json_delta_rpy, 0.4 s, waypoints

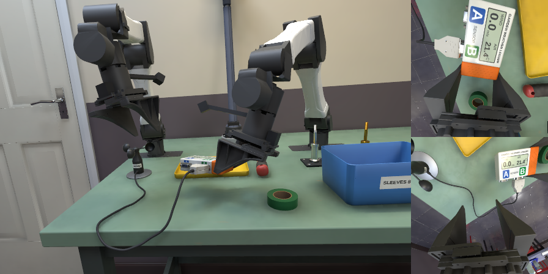R 387 -215 163, 8 20 -98, 34 92 21, 66. L 416 -33 72, 5 -34 -94, -88 43 -20, 66. Camera 945 -21 264, -97 -9 -22, -8 99 -7

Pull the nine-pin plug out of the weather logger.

{"right": {"position": {"x": -4.8, "y": 43.7, "z": 20.7}, "rotation": {"roll": 6.2, "pitch": 3.0, "yaw": -10.5}, "grip": 0.81}, "left": {"position": {"x": -8.0, "y": 8.7, "z": 29.3}, "rotation": {"roll": 0.3, "pitch": -8.5, "yaw": -12.8}, "grip": 0.81}}
